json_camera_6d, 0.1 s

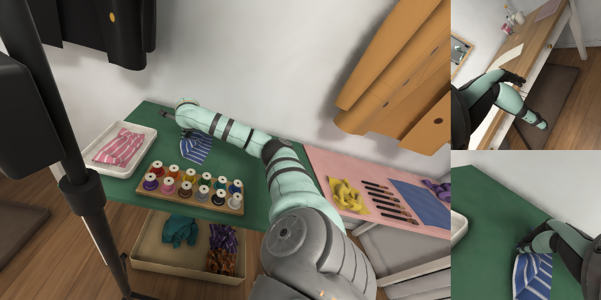R -170 -56 714, -44 65 62, 29 -55 78, 0, tips 10 37 105, 18 46 107, 3 50 105. L -608 115 141, -26 73 63, 86 47 -19, 81, tips 13 10 103, 18 -89 104, 3 -89 105. Base. Head -55 30. Camera 499, 26 -73 -63
{"right": {"position": [-0.170, -0.056, 0.714], "rotation": [-0.849, -0.526, -0.051, 0.294, -0.551, 0.781], "gripper": 0.000, "thumb": [0.010, 0.037, 0.105], "index": [0.018, 0.046, 0.107], "middle": [0.003, 0.050, 0.105]}, "left": {"position": [-0.608, 0.115, 0.141], "rotation": [0.440, -0.494, 0.750, 0.861, 0.470, -0.195], "gripper": 0.081, "thumb": [0.013, 0.010, 0.103], "index": [0.018, -0.089, 0.104], "middle": [0.003, -0.089, 0.105]}, "base": [0.000, 0.000, 0.000], "head": [-0.961, 0.523]}

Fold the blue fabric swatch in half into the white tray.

{"right": {"position": [-0.162, -0.059, 0.705], "rotation": [-0.823, -0.560, -0.094, 0.281, -0.546, 0.789], "gripper": 0.000, "thumb": [0.015, 0.062, 0.094], "index": [0.016, 0.027, 0.098], "middle": [0.004, 0.044, 0.103]}, "left": {"position": [-0.608, 0.115, 0.141], "rotation": [0.440, -0.494, 0.750, 0.861, 0.470, -0.195], "gripper": 0.081, "thumb": [0.013, 0.010, 0.103], "index": [0.018, -0.089, 0.104], "middle": [0.003, -0.089, 0.105]}, "base": [0.000, 0.000, 0.000], "head": [-0.961, 0.523]}
